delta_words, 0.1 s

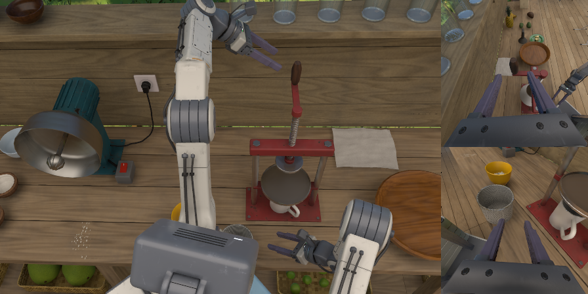R 123 1178 525, -65 58 49, 61 1 79, 42. L 110 679 813, 77 64 5, 6 0 -100, 54. Camera 1292, -4 79 61, 100 5 0

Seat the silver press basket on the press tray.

R left 51 up 19 near 33 tipaway 2 ccw 6 tipleft 2 L right 0
